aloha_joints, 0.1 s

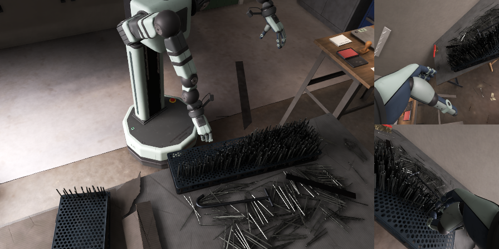R joints 128 6 4 110 14 24 28, 556 -240 176, 15 17 -97, 87 -48 5, 6, tips 14 26 90, 15 53 92, 6 37 62, -8 34 55. L joints 152 41 48 113 60 -8 -23, 504 221 409, 0 0 -100, -100 0 0, 81, tips 13 10 103, 18 -89 104, 3 -89 105, -11 -90 102. Torso joints 621. Base. Camera 986 -886 1161, -42 49 -76, 73 68 4
[2.656, 0.712, 0.832, 1.973, 1.044, -0.138, -0.397, 1.00, 0.013, 0.010, 0.103, 0.018, -0.089, 0.104, 0.003, -0.089, 0.105, -0.011, -0.090, 0.102, 2.231, 0.113, 0.069, 1.926, 0.240, 0.422, 0.495, 0.08, 0.014, 0.026, 0.090, 0.015, 0.053, 0.092, 0.006, 0.037, 0.062, -0.008, 0.034, 0.055, 0.621, 0.000, 0.000, 0.000]

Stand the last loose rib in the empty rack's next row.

[2.656, 0.712, 0.832, 1.973, 1.044, -0.138, -0.396, 1.00, 0.013, 0.010, 0.103, 0.018, -0.089, 0.104, 0.003, -0.089, 0.105, -0.011, -0.090, 0.102, 2.184, 0.032, 0.080, 1.955, 0.335, 0.585, 0.551, 0.07, 0.014, 0.026, 0.091, 0.015, 0.053, 0.092, 0.006, 0.037, 0.062, -0.008, 0.034, 0.055, 0.621, 0.000, 0.000, 0.000]
